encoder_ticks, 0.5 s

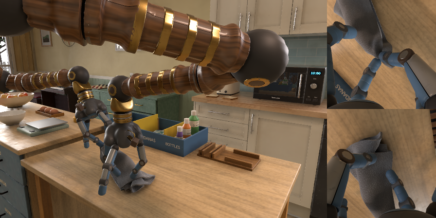R joints 47 80 -117 135 63 -80 -16, 422 -132 52, 0 -1 -100, -34 94 -1, 35, tips 0 -27 179, 138 0 162, 0 27 179, -139 0 161. L joints 59 63 -104 131 68 -73 67, 474 52 99, 0 -44 -90, -99 9 -5, 2, tips 0 6 176, 75 0 179, 0 -15 177, -139 0 161. Torso joints 412. Base. Camera -70 -678 437, 77 60 -23, 61 -79 0
2579,2954,718,3587,2766,1140,1866,35,0,-27,179,138,0,162,0,27,179,-139,0,161,2723,2768,864,3541,2825,1222,2806,2,0,6,176,75,0,179,0,-15,177,-139,0,161,412,0,0,2048

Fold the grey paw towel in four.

2578,2938,696,3571,2741,1150,1862,35,0,-27,179,138,0,162,0,27,179,-139,0,162,2723,2768,864,3541,2825,1222,2806,0,0,-5,169,74,0,179,0,-4,171,-139,0,161,412,0,0,2048
